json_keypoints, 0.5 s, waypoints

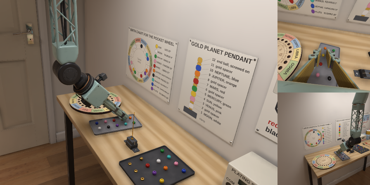R 817 225 37, 71 -1 -71, -1 -100 0, 23. Base. Camera 346 -567 564, 52 75 -41, 84 -54 8
{"arm": {"points": [732.1, 226.1, 122.1, 817.4, 246.5, 37.4, 817.0, 203.9, 37.6]}, "base": [0.0, 0.0, 0.000]}

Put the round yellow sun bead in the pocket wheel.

{"arm": {"points": [731.7, 226.7, 119.0, 816.9, 240.7, 34.4, 816.6, 211.0, 34.4]}, "base": [0.1, 0.0, 0.000]}
